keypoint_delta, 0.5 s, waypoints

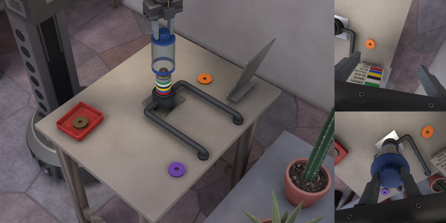R -12 805 1060, 0 100 0, 88 0 47, 39. L 147 794 1299, 0 100 0, 62 0 79, 110. Base. Camera 1119, 0 74 67, 100 0 0

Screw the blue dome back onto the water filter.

R500561501536501516465501485 L499499500 B499500500
